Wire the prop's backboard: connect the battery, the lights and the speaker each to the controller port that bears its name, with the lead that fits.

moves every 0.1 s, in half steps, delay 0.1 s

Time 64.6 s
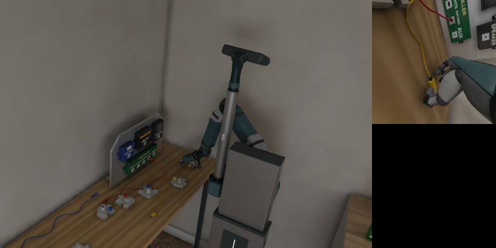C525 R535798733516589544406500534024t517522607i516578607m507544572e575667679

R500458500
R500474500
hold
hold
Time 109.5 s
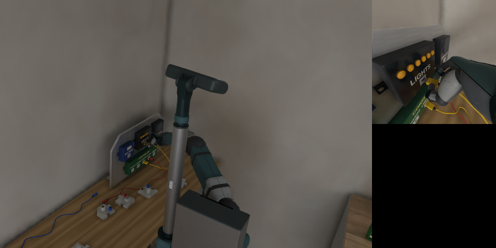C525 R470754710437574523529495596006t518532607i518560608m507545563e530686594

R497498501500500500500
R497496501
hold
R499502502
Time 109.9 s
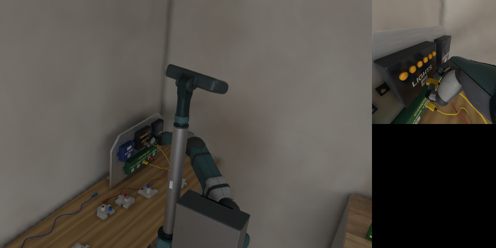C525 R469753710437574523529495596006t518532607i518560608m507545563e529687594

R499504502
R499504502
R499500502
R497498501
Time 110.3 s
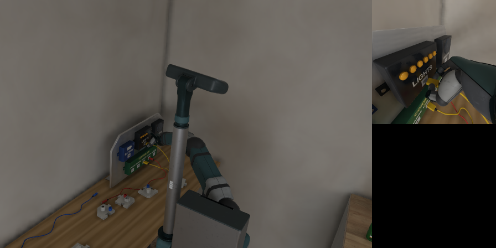C525 R469754710437574523529495596006t518532607i518560608m507545563e529688594

Rt501513493i503487493
R497500501
hold
hold
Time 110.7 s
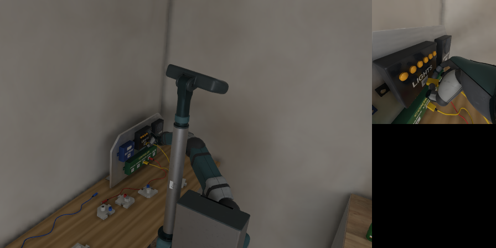C525 R469754711437574523529495596005t517532607i523560608m507545563e529688594

hold
hold
R494496498504502508500
R494496498506506514500
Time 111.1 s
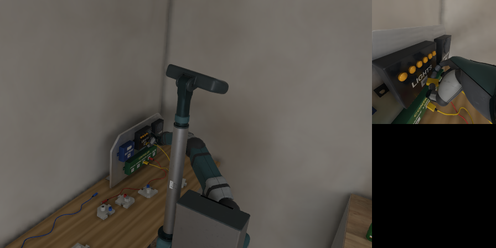C525 R469754711437574523529495596005t517532607i525560609m507545563e529688594

R492498498507508517500
R492500498505508518500t504512494i496486491
R492500499503506516500
R492498499503504511500
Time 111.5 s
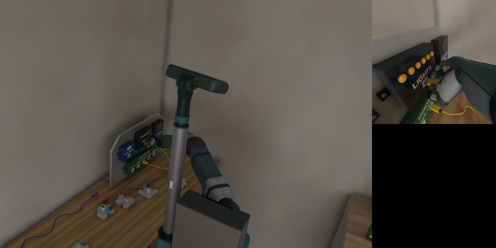C525 R468753711430565529535496594004t515533606i525560609m507545563e529687594

R492498499500502506500
R494500498497502503500t505512494
R493500496
R491500495497500501500
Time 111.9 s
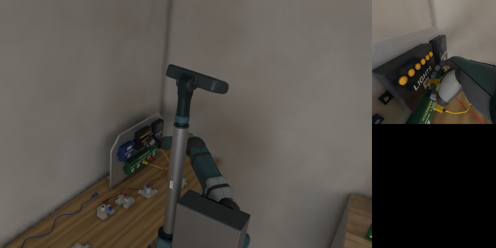C525 R468753710427561531537498593004t516533606i525560609m507545563e529687594

R492500493497500501500
R492500493t506512494i496485491
R492500493
hold
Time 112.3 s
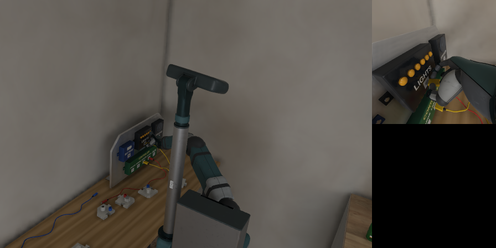C525 R467753710427561530538500592005t517533606i524560609m507545563e529686593

Ri500486492
hold
Ri503488494
hold
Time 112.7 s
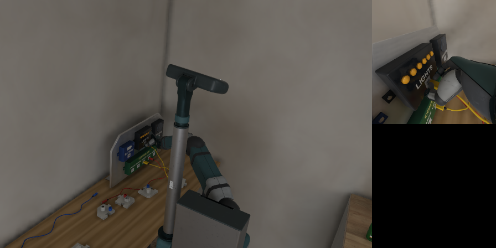C525 R467753710427561530538500593006t521532607i518560608m507545563e529686593

Rt501515491i503485492
R494500500t501523485i504477484
R493502502t501525484i504475482
R493502502t502526483
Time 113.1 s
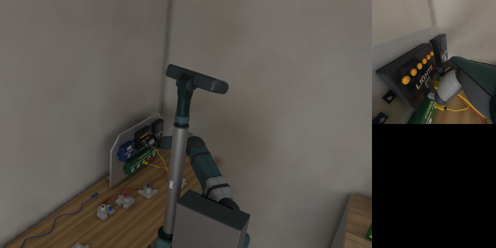C525 R467753710427561530538500593005t521532607i518560608m507545563e529686593

R491502501
R489502503t502526482
R489502503
R486502504
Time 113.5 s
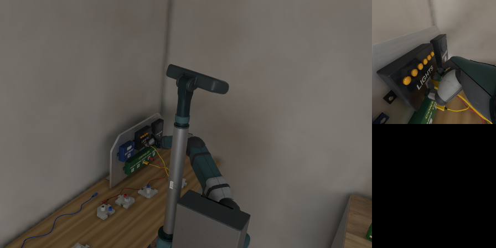C525 R466752710427561530538500593005t521532607i518560608m507545563e528687593

R486502504500498500500
R486502504
R489504501
R490504499
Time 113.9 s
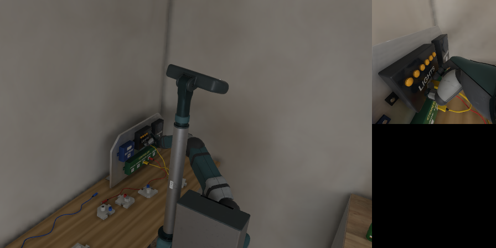C525 R465752711426561530537500593005t521533607i518560608m507545563e528688594

hold
hold
R495504496
R500506494
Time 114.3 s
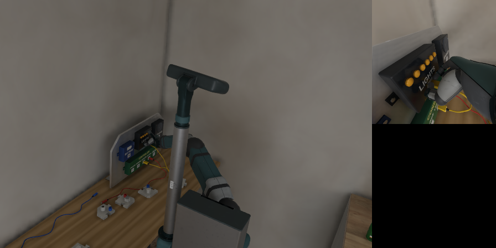C525 R465752711426561530537500593005t521533607i518561608m507545563e528688594

hold
Rt500520488i504479487
Rt500507496i502492496
Rt500499500i500501500
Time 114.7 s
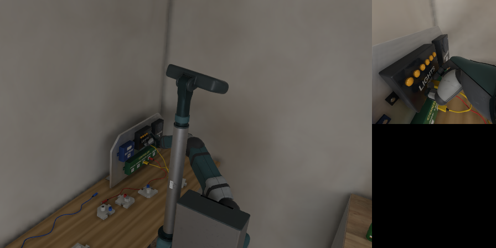C525 R465752710426561530537499593005t521533607i518561609m507545563e528687594

Rt500496500i499503500
Rt500493500i499504500
Rt498491501i498508499m500499505
Rt497494501i499508499m500499504
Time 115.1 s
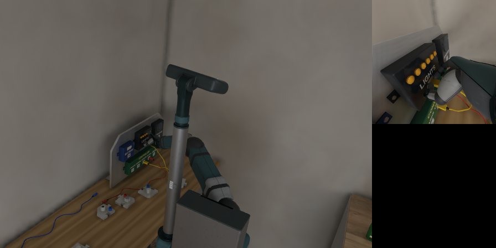C525 R465753710426561530537500593010t521530607i518565609m507545563e528687593

R502502501t496497499i499505499m499499509
Ri500500499m499500507
R499504502500500500500i500498500m499501508
R501502498t499498500i500501500m500501507
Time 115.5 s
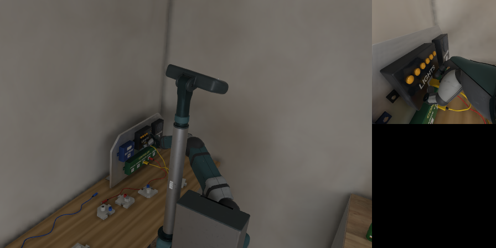C525 R465752710427561530537499593018t518524607i517571608m506543570e528687593

R518492491498502499500i500501500m500501507
R540482481498504499500m500500506
R562476470500506500500m500500501
R574480461500508500500m500500498
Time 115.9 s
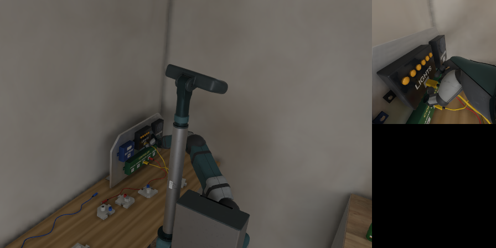C525 R469751708427562530539500592020t517523607i517572608m506544578e530682592

R568488465500508500500m500500497
R553494473500506500500
R530498485m500499498
hold
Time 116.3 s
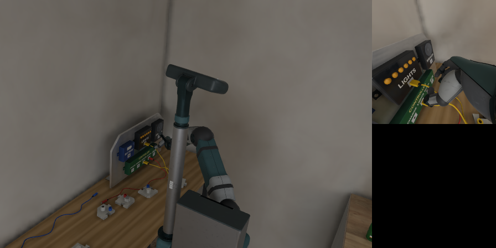C525 R483748701429561534543500590020t517522607i517572607m506544576e536670587

hold
R500500500
R499500496t500504500i500496500
R487504481500494494500t501507498i501494498m500500499
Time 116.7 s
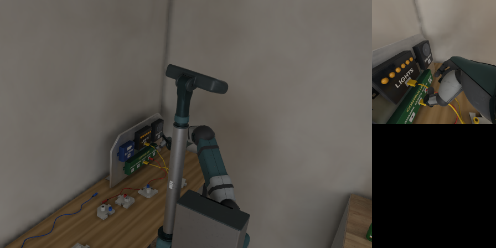C525 R485748700429561535544500590020t517522607i517572607m506543574e537669587

R472510462500486485500t500503499i500497500m500501500
R459518438502478475500t501506498i501494498m500500499
R447522422503470472500t500499501i500500501m500500501
R440526411504466468500t500503499i501494498m500500499
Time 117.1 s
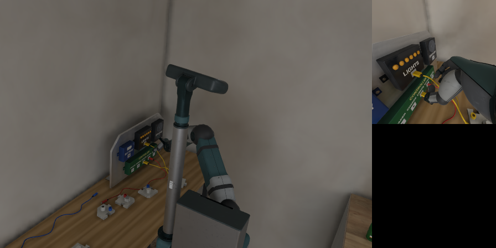C525 R480750692433568528535495594012t517528605i517566607m506544574e535666584

R435530403505462466500t500497501i500503501m500500501
R433530403507460466500i499503501
R431528402506460468500
R428528403506458468500
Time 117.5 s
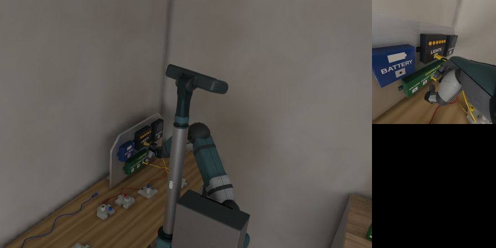C525 R467757673446582515506486599012t517528606i518566607m506543574e529662578

R424530404508456469500
R418530408508456469500
R413530411509454471500
R407530417511454472500
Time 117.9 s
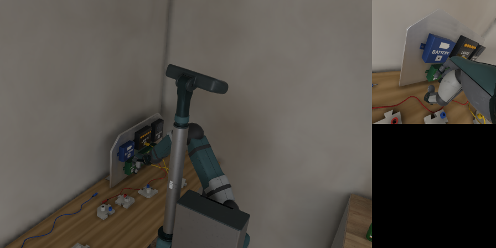C525 R453764653463593506472483594014t517526606i517568608m506543574e522661572

R404530421510454474500
R399528428510456474500
R397528429512454476500
R396526431511456478500
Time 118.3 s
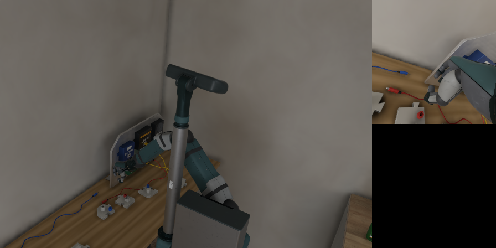C525 R433770636481598504439485577014t517526606i517568608m506543574e512666568

R396526431513456479500
R396528431513454479500
R398528431512456481500
R406526434514460483500
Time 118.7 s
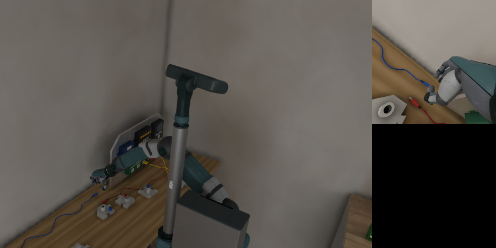C525 R412776623496599510415491551014t517526606i517568608m506543574e500676564

R417524439513462485500
R435518454510470489500
R452512466506480494500
R473506481503490497500
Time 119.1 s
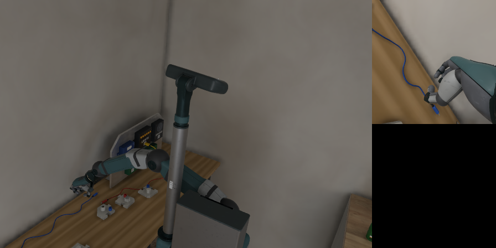C525 R395782611504598519403499526014t517526606i517568608m506543574e490689560

hold
R501500498
hold
B501500500
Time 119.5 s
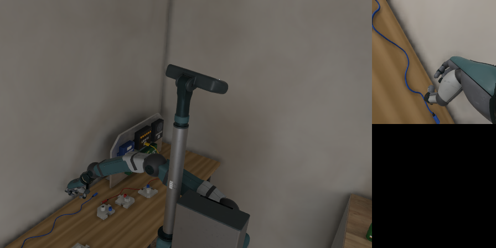C525 R392782609505598520402500521014t517526606i517568608m506543574e489693559

B509500500
B524500500
B539500500
B549500499
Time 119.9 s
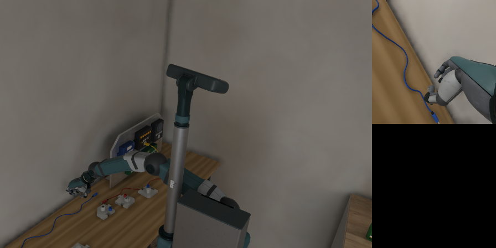C525 R393782612505598520402500521014t517526606i517568608m506543574e491692562

B552500499
B549500500
B538500500
B523500500
